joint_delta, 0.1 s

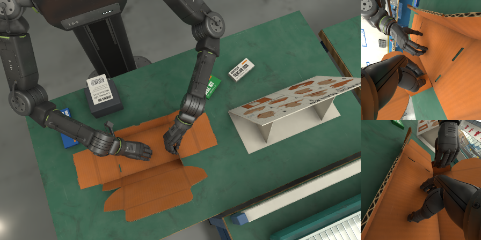R joints 39 21 -53 79 59 -57 -30, 528 -25 814, 2 1 -100, 40 91 1, 71, tips 12 -3 104, 18 80 105, 3 82 105, -10 81 102, -24 82 89. L joints 41 36 -56 85 69 -43 -70, 578 112 850, 53 1 -85, -1 100 1, 0, tips 11 -34 102, 17 -44 104, 4 -45 104, -10 -46 102, -23 -46 92. Torso joints 763. Base. Camera 801 36 1927, -28 12 -95, 38 93 0

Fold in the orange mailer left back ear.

R496492494470504506484485t501518501i500501500m501483501r500500500 L462493501529381525626500t506477488i500514492m500505497r500502499l500501500 T498 B500500500
